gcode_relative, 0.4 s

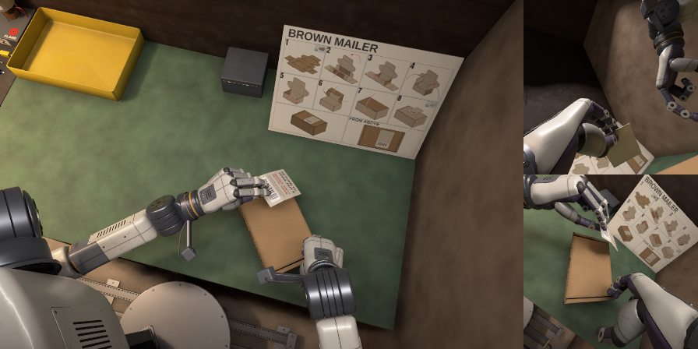R 484 -4 1044, -14 -19 -97, 56 79 -24, 60, tips 15 9 124, 24 84 125, 6 84 125, -10 40 66, -21 39 59. L 470 185 1069, 91 -19 -37, -38 -3 -92, 0, tips 15 -41 123, 24 -53 124, 6 -52 125, -11 -43 56, -22 -42 51. Base. Camera 357 -27 1871, 15 29 -94, 90 -43 1

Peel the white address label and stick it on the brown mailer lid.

T1 G91 G1 X0.0 Y0.0 Z0.0 A0.0 B0.0 C0.0 S59.6
T2 G91 G1 X-7.7 Y-71.3 Z1.5 A-1.5 B-0.7 C-9.9 S0.0
T2 M100 (middle) -0.3 -0.2 1.2
